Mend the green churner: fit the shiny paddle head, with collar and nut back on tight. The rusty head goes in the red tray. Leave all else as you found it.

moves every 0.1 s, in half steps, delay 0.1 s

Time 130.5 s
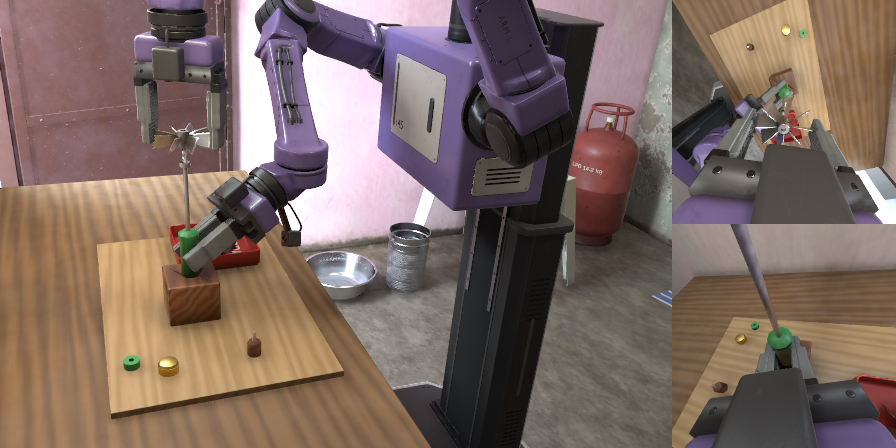C524 R456609451432550447439500579021e483541553 L457569453500600500401500516077e540503463

L500514500
L500512500
L501512501
L501512501
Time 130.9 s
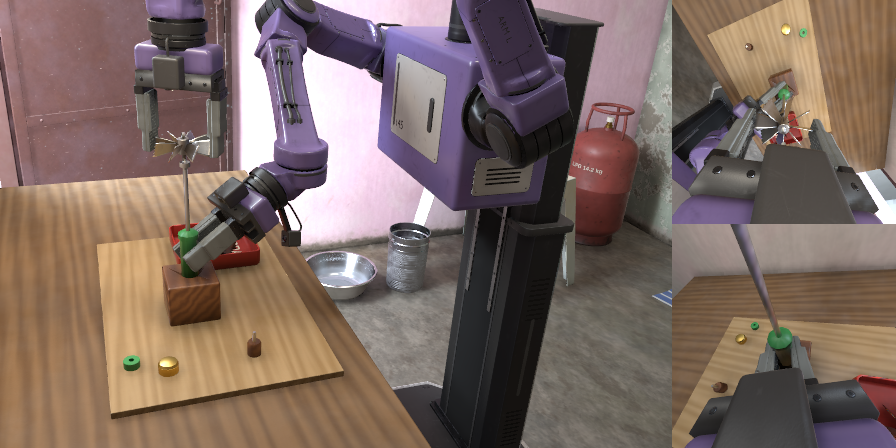C524 R456609451432550447439500579021e483541553 L457571453500600500401500516077e539503463

L499512501
L499512501
L500512500
hold
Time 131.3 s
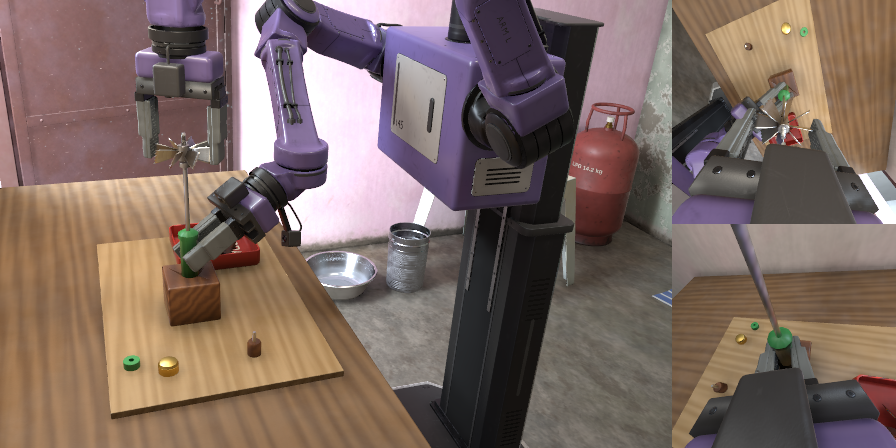C524 R456609451432550447439500579021e482541553 L457574453500600500401500516077e539503463

hold
L500500500
hold
hold
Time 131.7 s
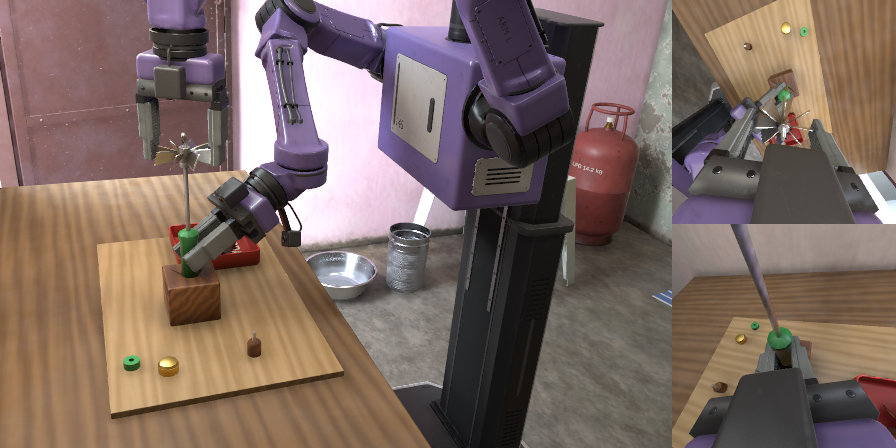C524 R456609451431550447439500579021e483541553 L457574453500600500401500516077e539503463

hold
hold
hold
L500500500500500500511
hold
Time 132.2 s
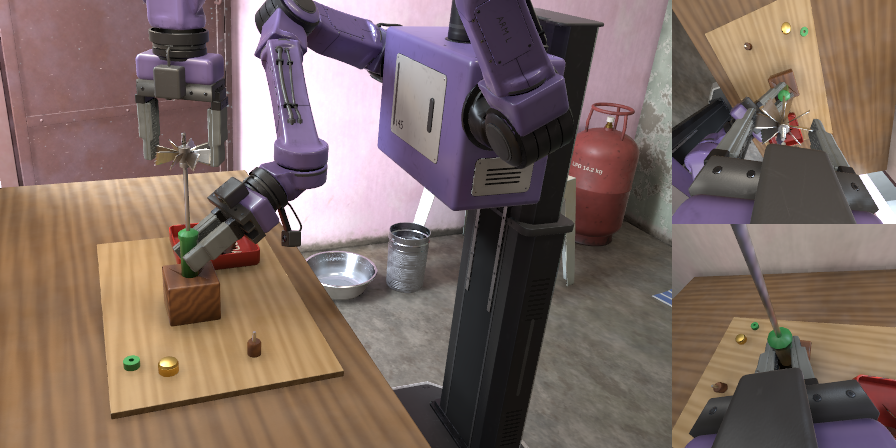C524 R456609451431550447439500579021e483541553 L457574453500600500401500516088e539503463

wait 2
L500494500
L500482500
L499464499500502500500
L499446499500508500500
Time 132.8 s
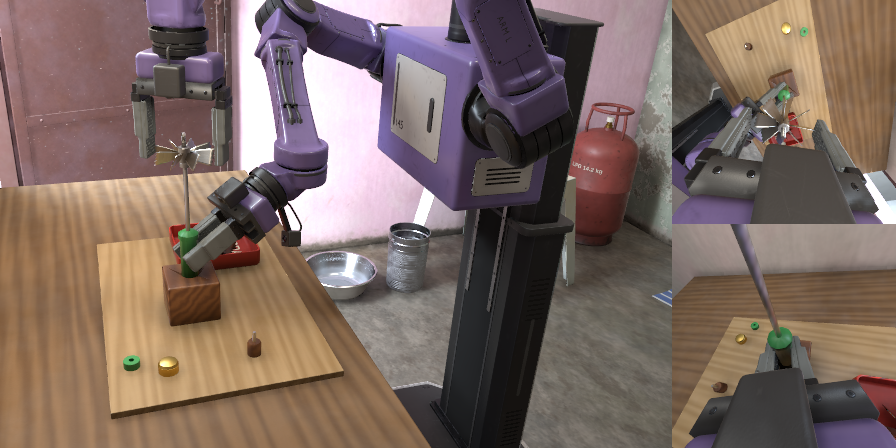C524 R456609451431550447439500579021e483541553 L457572453500600500401500516088e540503463

L497442491500514500500
L493450479500518500500
L487466460500520500500
L480482439500524500500
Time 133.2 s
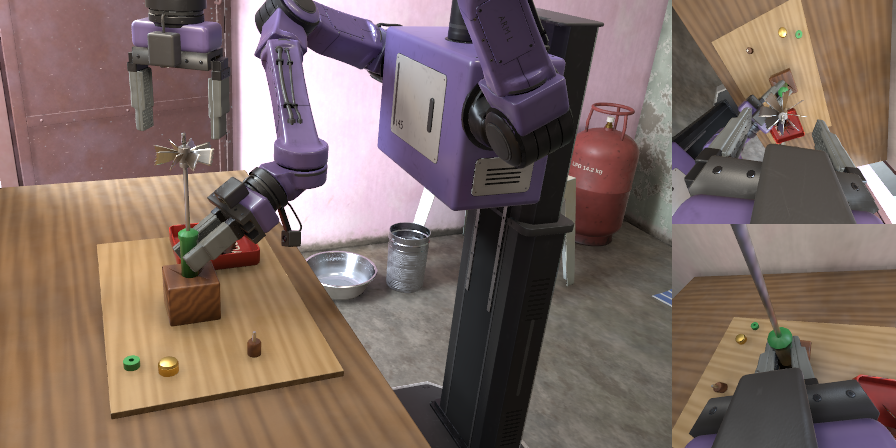C524 R456609451431550447439500579021e483541553 L457562451500600500403500524088e539503462

L475496427500526500500
L475506424500526500500
L476514429500524500500
L477522436500524500500
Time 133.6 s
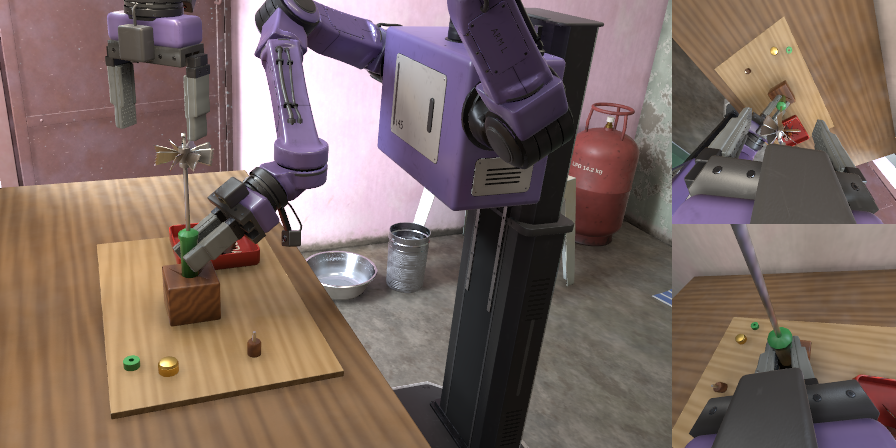C524 R456609451431550447439500579021e483541553 L452561438500600500408500539088e534510455

L479532440500524500500
L481544446499524501500
L483556450499526501500
L485564459499526501500
